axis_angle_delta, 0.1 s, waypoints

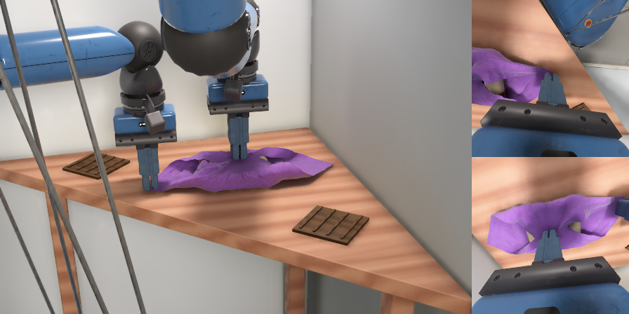R 476 3 806, 0 0 -100, -66 75 0, 2. L 359 99 774, 1 0 -100, -66 75 0, 2. Base. Camera -399 -599 1243, 76 53 -39, 56 -83 -3

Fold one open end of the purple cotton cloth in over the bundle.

right position: 0.1 0.0 -0.1; rotation: 0.68 -0.64 0.37 0.4; gripper: 0.0
left position: 0.0 0.0 -0.3; rotation: 0.48 0.87 0.09 0.3; gripper: 0.0
base: 0.0 0.0 0.0
